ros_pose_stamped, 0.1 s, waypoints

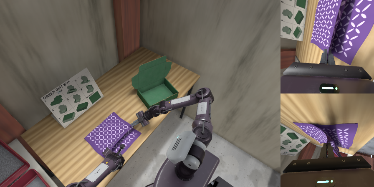R 526 -213 859, 48 65 -59, -88 29 -39, 2. L 526 57 855, 72 -15 -68, -70 -16 -70, 2. Base. Camera 53 302 2073, 39 -50 -77, -78 -63 1
right_pose: {position: {x: 0.5256, y: -0.2130, z: 0.8594}, orientation: {x: -0.586, y: 0.673, z: 0.098, w: 0.440}}
right_gripper: {position: 0.0019}
left_pose: {position: {x: 0.5256, y: 0.0568, z: 0.8554}, orientation: {x: -0.678, y: 0.617, z: -0.344, w: 0.203}}
left_gripper: {position: 0.0020}
base: {forward: 0.0000, left: 0.0000, turn_left: 0.000}

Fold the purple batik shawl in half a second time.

right_pose: {position: {x: 0.5084, y: -0.2141, z: 0.8414}, orientation: {x: -0.611, y: 0.658, z: 0.089, w: 0.432}}
right_gripper: {position: 0.0005}
left_pose: {position: {x: 0.5100, y: 0.0570, z: 0.8374}, orientation: {x: -0.676, y: 0.616, z: -0.345, w: 0.209}}
left_gripper: {position: 0.0021}
base: {forward: -0.0003, left: 0.0000, turn_left: -0.001}
